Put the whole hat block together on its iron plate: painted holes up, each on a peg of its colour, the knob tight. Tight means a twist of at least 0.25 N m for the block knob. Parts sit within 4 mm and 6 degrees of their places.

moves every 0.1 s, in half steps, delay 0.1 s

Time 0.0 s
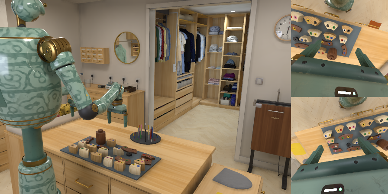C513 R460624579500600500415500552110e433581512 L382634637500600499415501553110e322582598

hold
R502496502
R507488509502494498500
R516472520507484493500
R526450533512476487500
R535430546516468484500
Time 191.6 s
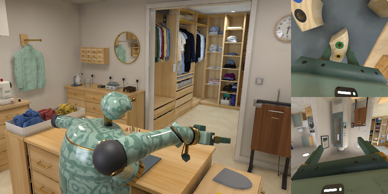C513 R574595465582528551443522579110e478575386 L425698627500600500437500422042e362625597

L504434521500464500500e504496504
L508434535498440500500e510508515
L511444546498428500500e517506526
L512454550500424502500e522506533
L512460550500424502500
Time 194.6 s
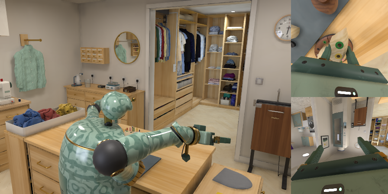C513 R574595465582528550443522579110e479575386 L442663696500600499500501600042e411616631

hold
hold
hold
B498501498
L500498500 B495504494
B491508488
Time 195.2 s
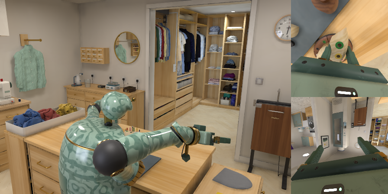C513 R574595465582528550443522579110e478575386 L443663696500600499500501600042e411616632

B487512483
B484514479
L498500500 B481517475
B477520471
B474523467
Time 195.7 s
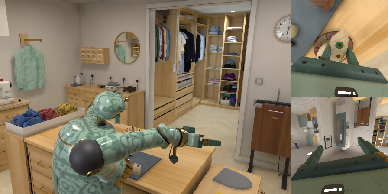C513 R562595459585528545449522583110e461575386 L447663698500600499507501600042e411616636

B472525464
B469528461
B468529458
B467530456
B466531455
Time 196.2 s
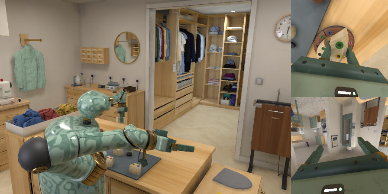C513 R535595448590528532461522589110e425575390 L455663701500600499521501598042e411616644

B465532454
B464533454
B464533454
B465532454
B465531455
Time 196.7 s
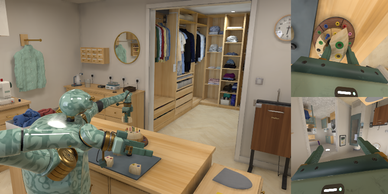C513 R500595440595528516477522595110e382575402 L466663703500600499538501593042e413616655

B467530457
B469529460
B470527462
B473524465
B475522468
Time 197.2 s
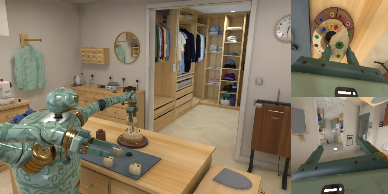C513 R468595438596528501493523597110e345575419 L476663703500600499552501585042e416616664

B478519472
B482516476
B485513481
B488510486
B492507490
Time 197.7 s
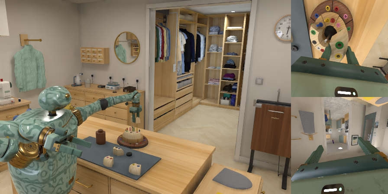C513 R447595439595528491503523597110e324575433 L482663702500600499560501580042e419616669

B496504495
hold
hold
hold
hold
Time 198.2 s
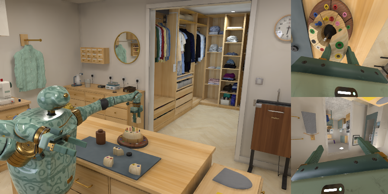C513 R444595440595528489504522597110e320575436 L484663702500600499562501579042e419616671

hold
hold
L500514502
L497532506
L497540506502502498500
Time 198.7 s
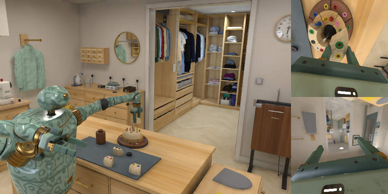C513 R444595439595528489504522597110e320575436 L484665703499600499562501579042e419617671

L500538504
L500528502
L498518500
hold
hold
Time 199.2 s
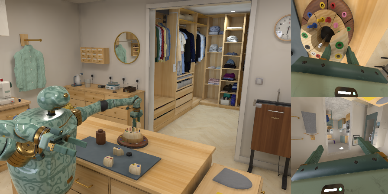C513 R444595439595528489504522597110e320575436 L483674703500600500562500578042e418620671

L500498500
hold
L500500500
L500502500
L500502500
L500504498
L500504498
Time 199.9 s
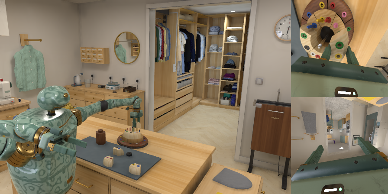C513 R444595440595528489504522597110e320575436 L483674703500600500562500578042e418620671

L500506500
L498508500
L498510500
L500510500498500500500
L500508500
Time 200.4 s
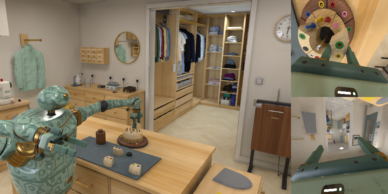C513 R444595440595528489504522597110e320575436 L484676703500600500563500578042e418620671

L498508500
hold
hold
hold
L500512498
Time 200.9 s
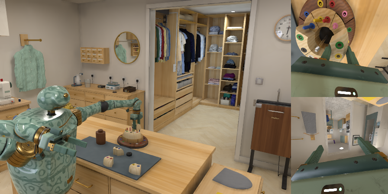C513 R444595440595528489504522597110e320575436 L484678703500600499562500578042e418621671

L500524498
L500532500
L500534500
L500526502
L500516502502500500515
